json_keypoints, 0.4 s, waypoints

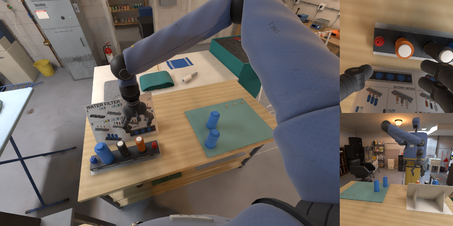R 620 75 258, 1 1 -100, -19 98 1, 75, tips 0 -50 177, 15 48 178, -15 48 178. Head -9 48. Camera 136 -16 881, 66 -11 -74, -16 -99 0
{"arm": {"points": [618.6, 73.5, 377.8, 628.8, 27.7, 257.5, 611.0, 121.3, 258.1], "thumb": [0.0, -49.7, 176.5], "index": [15.2, 48.1, 177.8], "middle": [-15.2, 48.0, 177.9]}, "head": [-0.161, 0.835]}

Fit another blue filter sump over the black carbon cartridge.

{"arm": {"points": [651.3, -73.6, 373.9, 679.3, -112.4, 254.0, 624.0, -34.4, 253.9], "thumb": [0.0, -49.6, 176.5], "index": [15.2, 48.1, 177.7], "middle": [-15.2, 48.3, 177.9]}, "head": [-0.160, 0.833]}
